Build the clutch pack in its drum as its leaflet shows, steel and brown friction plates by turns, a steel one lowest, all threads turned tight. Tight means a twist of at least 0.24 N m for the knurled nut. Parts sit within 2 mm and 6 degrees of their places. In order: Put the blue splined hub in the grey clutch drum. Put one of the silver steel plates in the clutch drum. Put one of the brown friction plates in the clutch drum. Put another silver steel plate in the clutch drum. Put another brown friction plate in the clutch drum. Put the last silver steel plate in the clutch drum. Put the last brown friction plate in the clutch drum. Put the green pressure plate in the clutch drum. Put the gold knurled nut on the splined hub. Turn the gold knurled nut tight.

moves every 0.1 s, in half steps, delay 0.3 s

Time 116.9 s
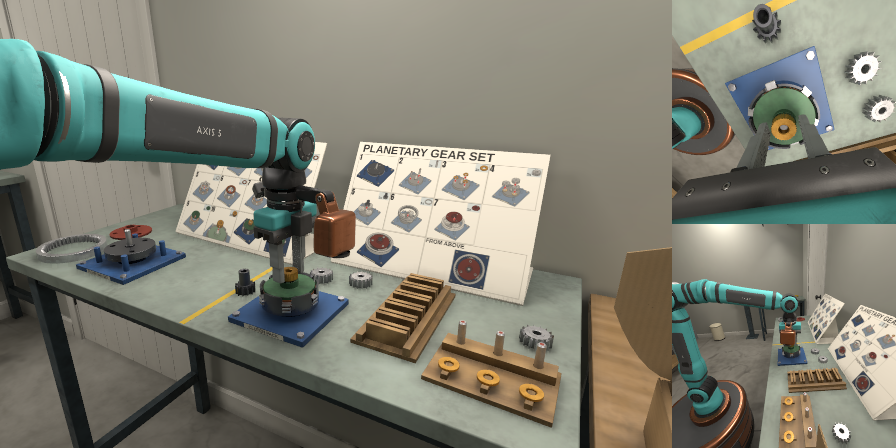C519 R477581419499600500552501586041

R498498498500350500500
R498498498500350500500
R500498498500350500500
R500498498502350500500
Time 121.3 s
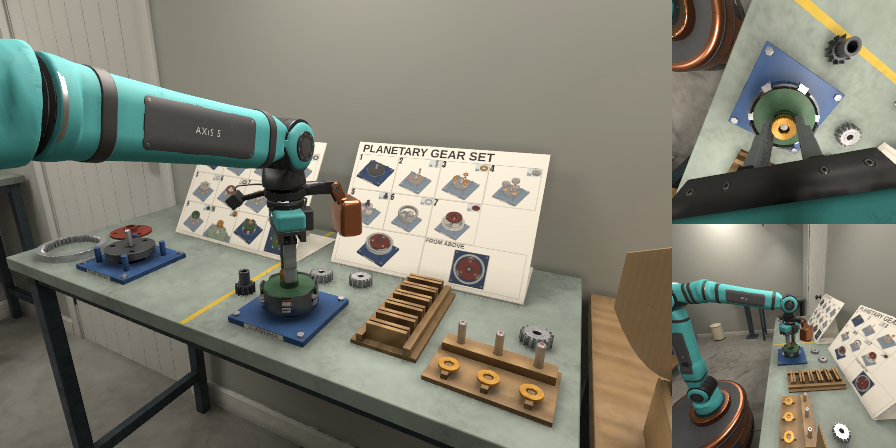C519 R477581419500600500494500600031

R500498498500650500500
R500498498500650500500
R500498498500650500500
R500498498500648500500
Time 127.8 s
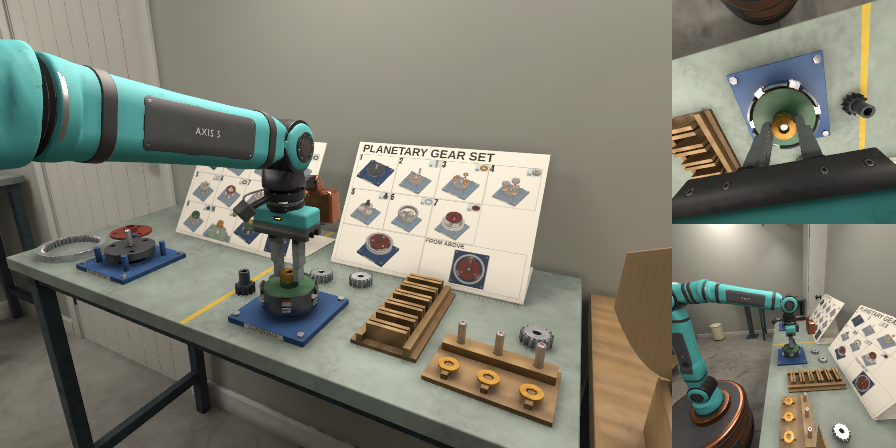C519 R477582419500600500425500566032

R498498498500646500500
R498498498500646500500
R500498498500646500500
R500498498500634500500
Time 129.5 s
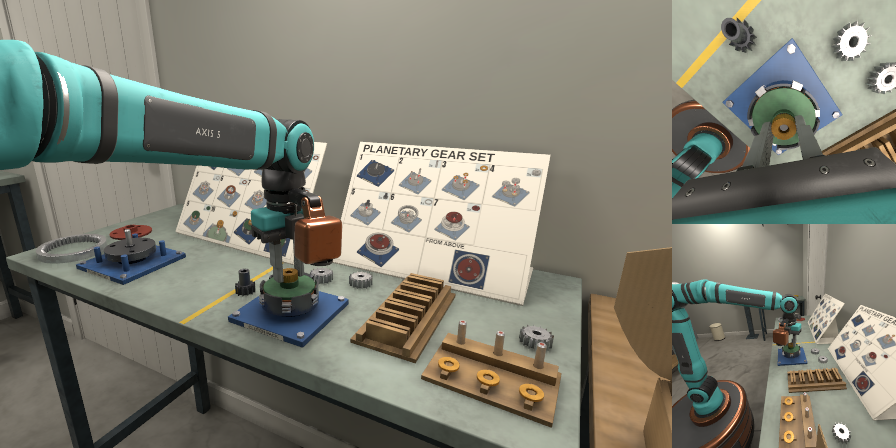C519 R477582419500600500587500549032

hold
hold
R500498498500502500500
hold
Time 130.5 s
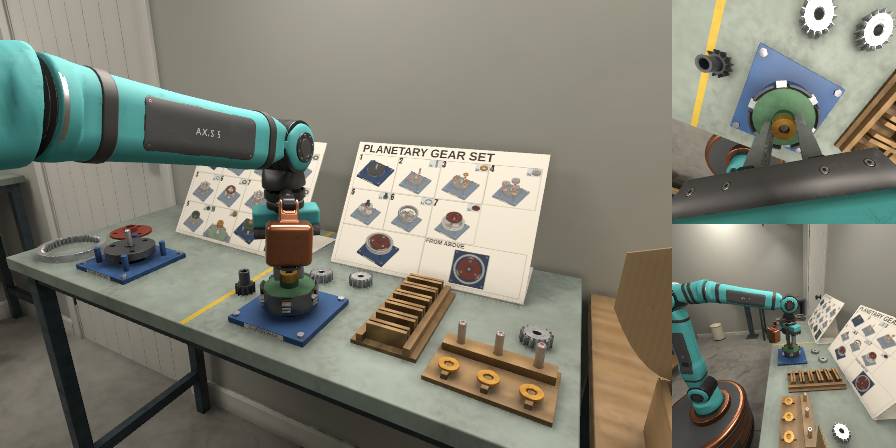C519 R477582419500600500598500518038

R500482498
R500466498
R498434498
R498406498
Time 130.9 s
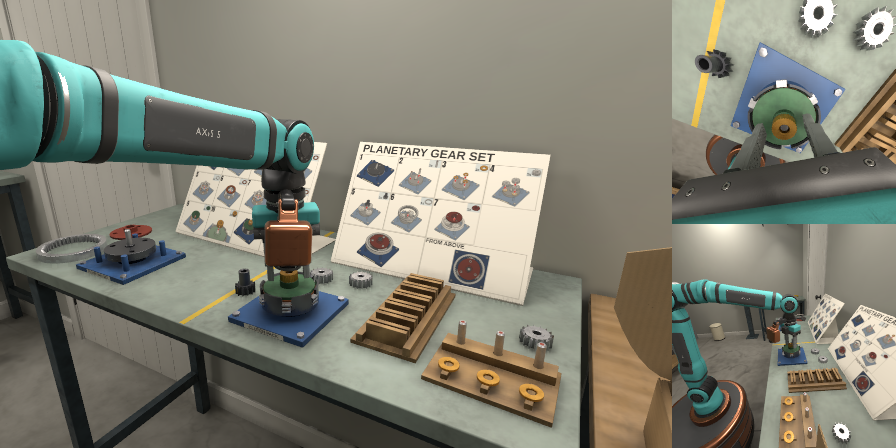C519 R477582419500600500599500517052

R498382498
R498378498
R500396498
R500422498
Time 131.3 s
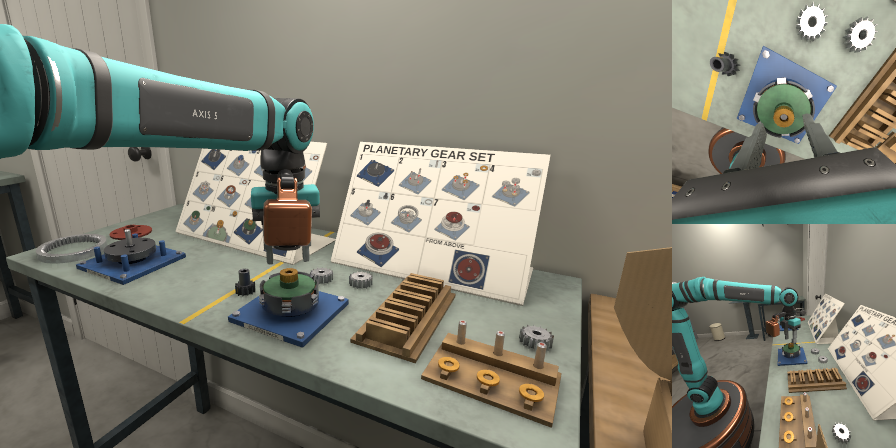C519 R477571419500600500599500517052

R500454498
hold
hold
hold
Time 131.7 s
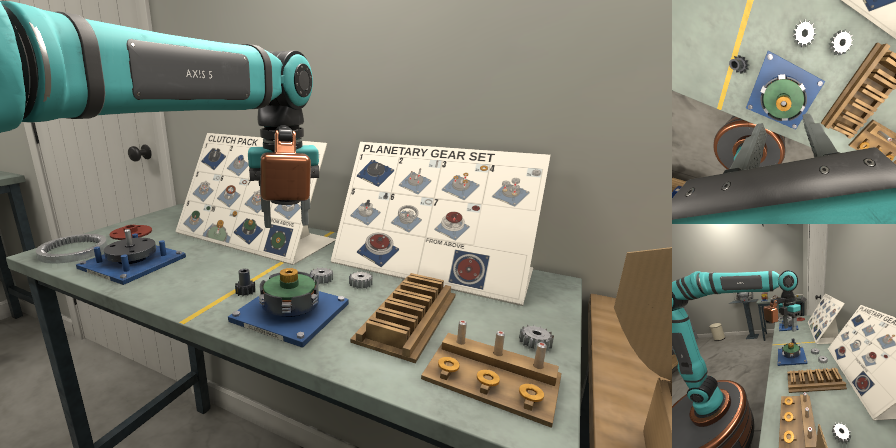C519 R477555419500600500599500517052

hold
hold
hold
hold
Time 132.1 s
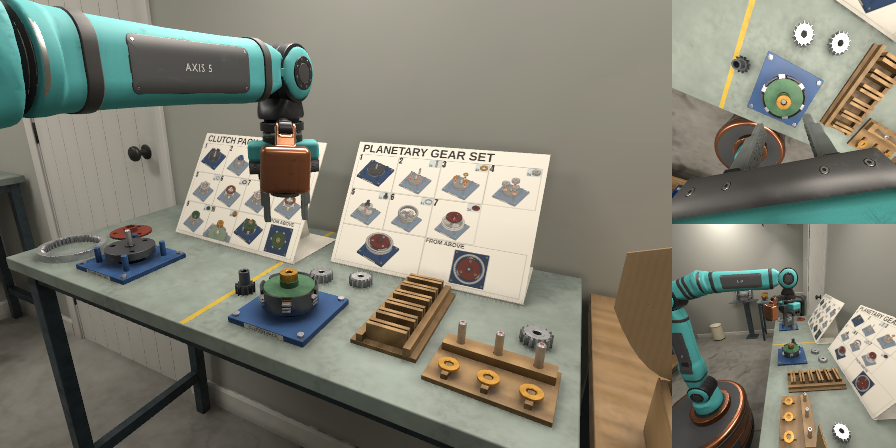C519 R477554419500600500599500517052

hold
hold
hold
hold
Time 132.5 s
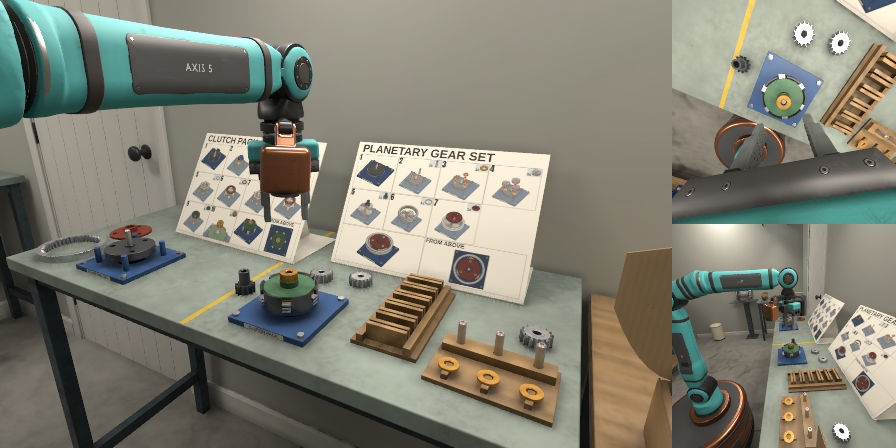C519 R477554419500600500599500517052

hold
hold
hold
hold
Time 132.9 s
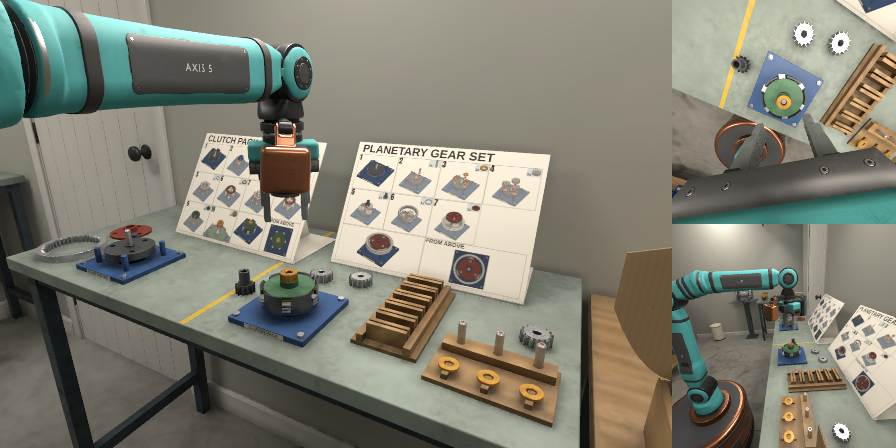C519 R477554419500600500599500517052

done
